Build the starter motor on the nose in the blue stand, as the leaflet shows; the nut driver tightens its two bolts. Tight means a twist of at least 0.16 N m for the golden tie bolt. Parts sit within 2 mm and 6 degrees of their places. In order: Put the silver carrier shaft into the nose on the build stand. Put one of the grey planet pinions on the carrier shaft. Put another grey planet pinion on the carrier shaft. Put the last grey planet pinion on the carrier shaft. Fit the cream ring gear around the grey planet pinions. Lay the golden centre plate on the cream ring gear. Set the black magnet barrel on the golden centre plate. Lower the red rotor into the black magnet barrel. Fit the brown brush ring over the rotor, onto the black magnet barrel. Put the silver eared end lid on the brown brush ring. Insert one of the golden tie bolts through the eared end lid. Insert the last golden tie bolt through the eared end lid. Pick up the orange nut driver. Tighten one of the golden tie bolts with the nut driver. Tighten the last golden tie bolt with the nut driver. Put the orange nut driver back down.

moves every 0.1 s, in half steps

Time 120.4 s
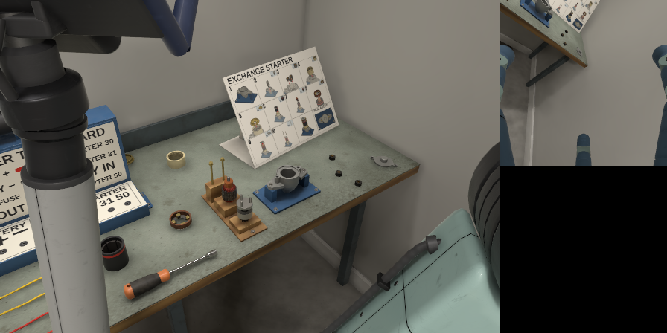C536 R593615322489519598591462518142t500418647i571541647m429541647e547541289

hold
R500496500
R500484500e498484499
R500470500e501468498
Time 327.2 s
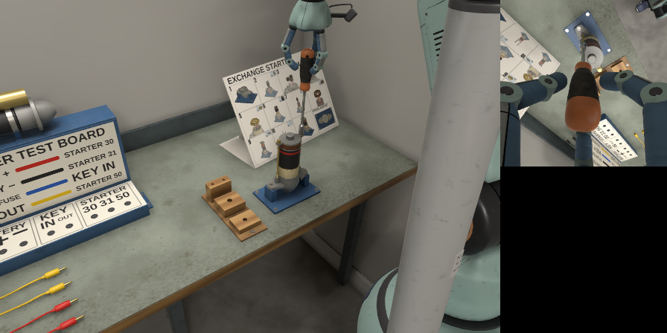C536 R534591477500600500449500414039t500472646i524514646m476514646e565514397

R500500500500502500500
R500500500500504500500i496498500m503498500
R500500500500508500500t500504500i496498500m503498500
R500500500500526500500i496498500m503498500
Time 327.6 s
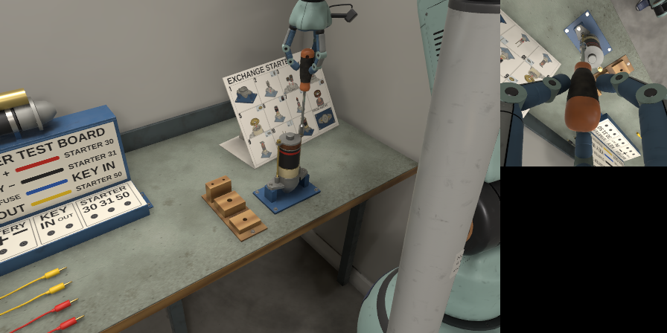C536 R534591477500600500446500416031t500476646i520512647m480512646e565514397

R500500500500550500500t500499500i500500501m504498500
R500500500500576500500t500505498i492495496m508495497
R500500500500596500500t500513494i483490490m516490491
R500500500500606500500t500520491i476486485m521487487
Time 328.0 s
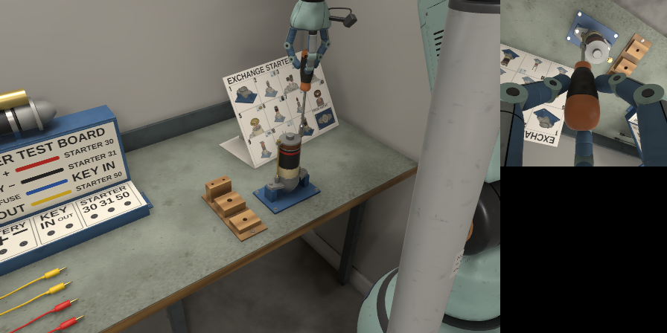C536 R534591477500600500411500455026t500477646i518510646m483511646e565514397

R500500500500606500500
R500498500498606499500m519488488
R500498500498608499500i479486487
R500500500500608500500
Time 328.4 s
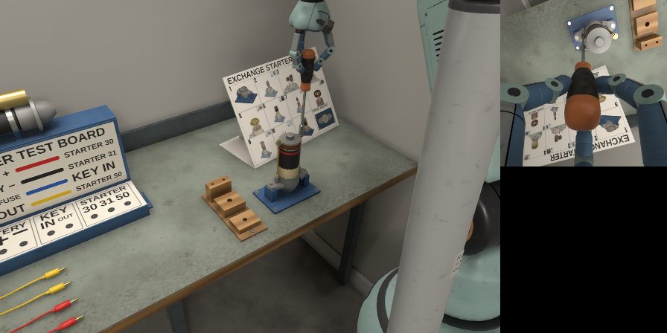C536 R534591477500600500406500533025t500478646i517511646m483510645e564514397

R500500500500608500500
R500498500500608500500
R500498500500606500500
R500500500500608500500
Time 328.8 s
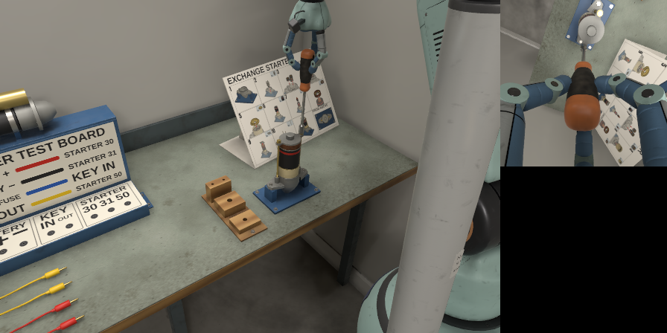C536 R534591477500600500449500586025t500478646i517510646m483510645e564514397

R501500498500608500500
R500498500500608500500m518487489
R500498500500606500500
R500500500500608500500
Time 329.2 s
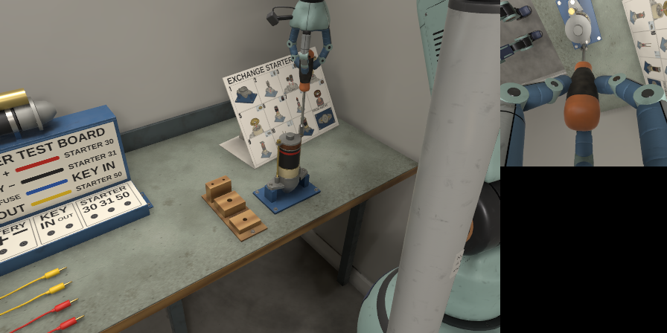C536 R534591477500600500537500593025t500478646i517510646m483510645e564514397

R500500500500606500500
R500500500500608500500
R500500500500610500500i480485487
R501500498500608500500
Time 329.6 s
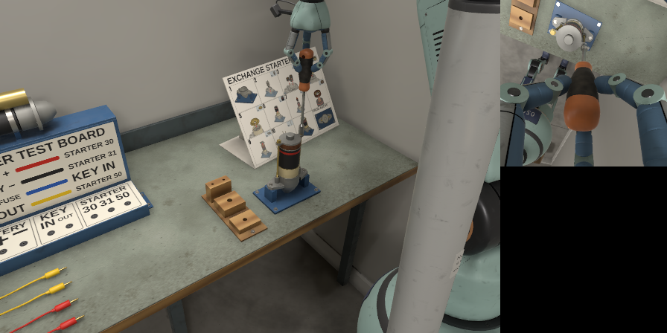C536 R534591477500600500588500547025t500478646i517510646m483510645e564514397

R501500498500606500500
R500498500500608500500
R500498500500608500500
R500500500500606500500
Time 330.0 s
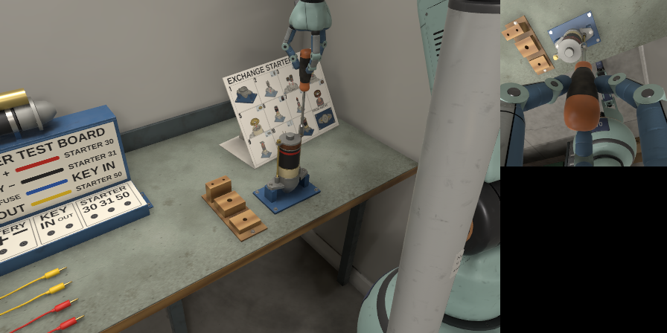C536 R534591477500600500592500460025t500478646i518510646m483510645e565514397

R500500500500600500500
R500500500500564500500
hold
Ri480484487m517486489
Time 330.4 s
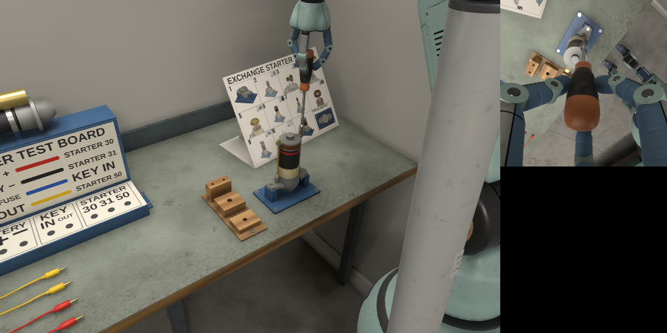C536 R534592477500600500563501422025t500478646i518510646m483510645e565514397

R500498500498500499500
hold
R500500500500500500500
hold
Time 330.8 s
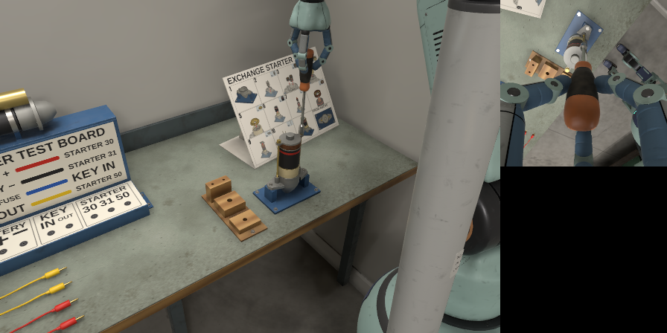C536 R534592477500600500562500422025t500478646i518510646m483510645e565514397

hold
Rt500514494i485488491m513490492
R500500500500494500500t500505498i495496498m505496498
R500500500500472500500t500499500i501500500m499500500
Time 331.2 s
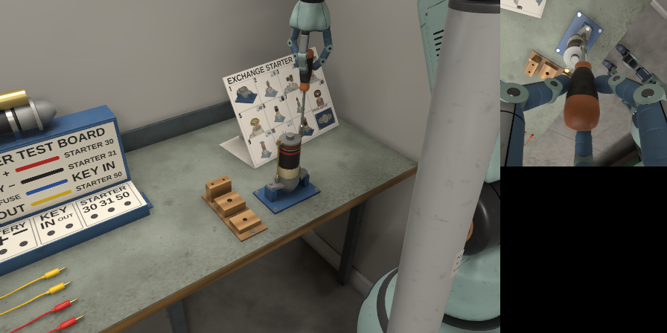C536 R534592477500600500564500423026t500477646i518510646m483510645e565514397

R500498500500446500500t500497500i503502500m497502500
R500500500500422500500t500497500i503502500m497502500
R500500500500404500500
R500500500500394500500
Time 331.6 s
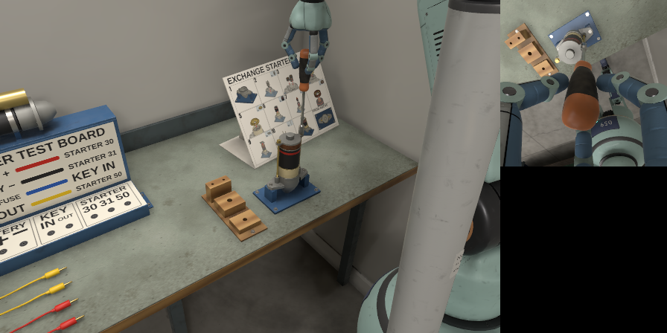C536 R534591477500600500595500468033t500474646i521512646m480512646e565514397

R500500500500394500500i502501500m498501500
R500500500500394500500t500499500i502501500m497501500
R500500500500392500500i502501500
R500500500500394500500m498501501
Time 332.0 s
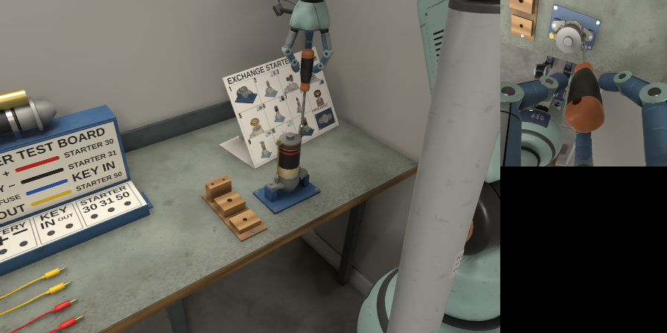C536 R534591477500600500589500546037t500473646i523513646m477513646e564514397

R500500500500392500500
R500500500500392500500
R500500500500392500500i501500500
R500500500500392500500
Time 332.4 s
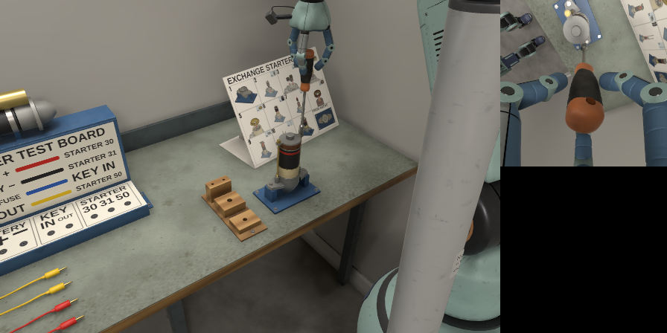C536 R534591477500600500538500592038t500473646i523514646m476514647e564514397

R500500500500392500500
R500500500500394500500
R500500500500394500500
R500500500500392500500
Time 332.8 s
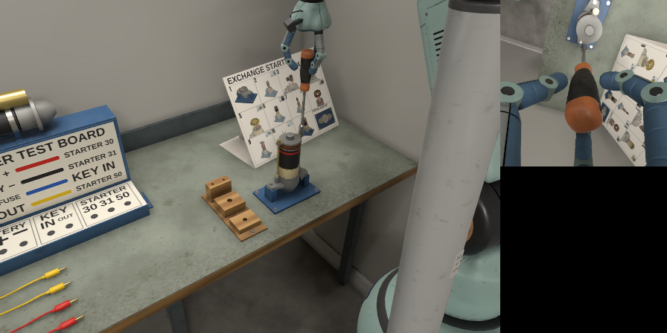C536 R534591477500600500459500591039t500473646i524514646m476514647e564514397

R500500500500394500500
R500500500500392500500
R500500500500392500500
R500500500500392500500
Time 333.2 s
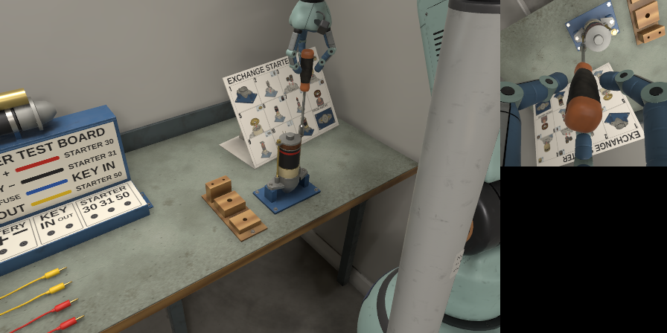C536 R534591476500600500406500534039t500473646i524514646m476514647e565514397

R500500500500392500500
R500500500500394500500
R500500500500394500500
R500500500502394501500
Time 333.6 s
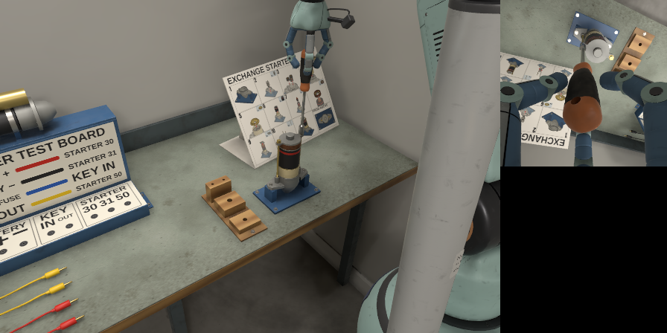C536 R534591477500600500410500456039t500473646i524514646m476514647e564514397

R500500500502400501500
R500500500500438500500
R500500500500476500500
hold
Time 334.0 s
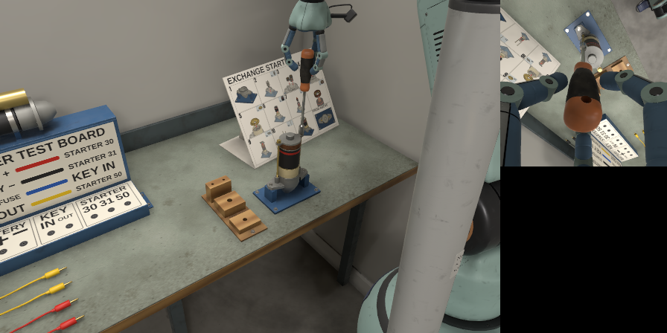C536 R534591477500600500449500414039t500473646i524514646m476514647e565514397

hold
R500500500500502500500t500504500i496498500m504498500
hold
R500500500500504500500t500504500m505498500
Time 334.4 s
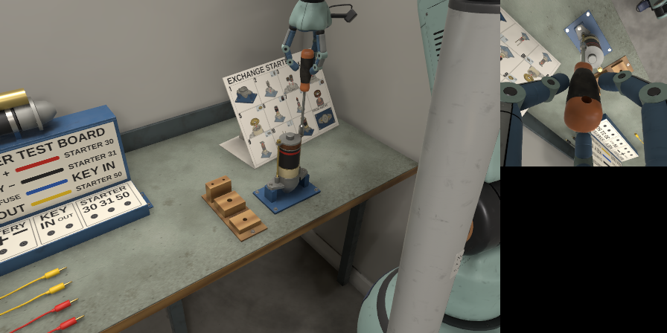C536 R534591477500600500449500414033t500475646i522512646m479512647e565514397

R500500500500508500500t500504500i496498500m505497500
R500500500500526500500t500504500i496498500
R500500500500550500500t500502499i496498498m504497498
R500500500500578500500t500509496i487493494m513492493
